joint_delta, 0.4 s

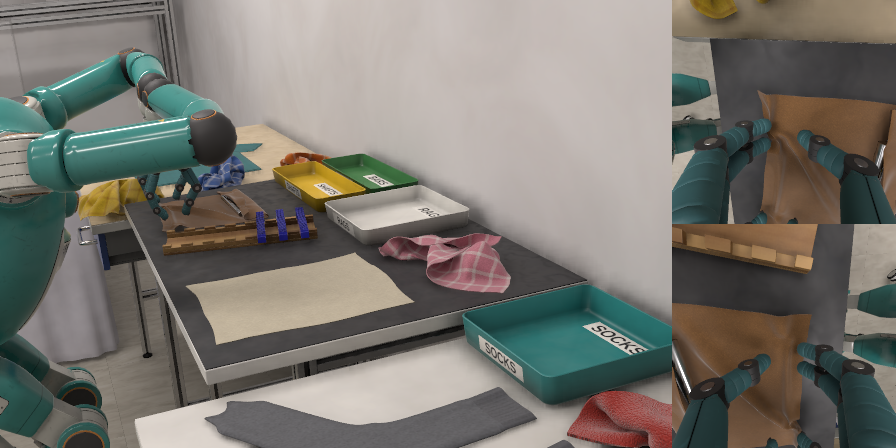R joints 115 54 -63 128 101 -96 -77, 363 -65 34, -3 1 -100, -100 3 3, 28, tips 0 -23 145, 12 22 147, -12 22 147. L joints 128 60 -79 128 105 -84 -86, 370 80 32, -3 0 -100, 100 -3 -3, 28, tips 0 23 145, 12 -22 147, -12 -22 146. Torso joints 326. Base. Camera 115 -1749 498, 32 90 -30, 93 -36 -8

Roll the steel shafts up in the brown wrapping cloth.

R489494491502482507502500t500500500i500501500m500500499 L497498483503486514501501t500500500i500500499m500500500
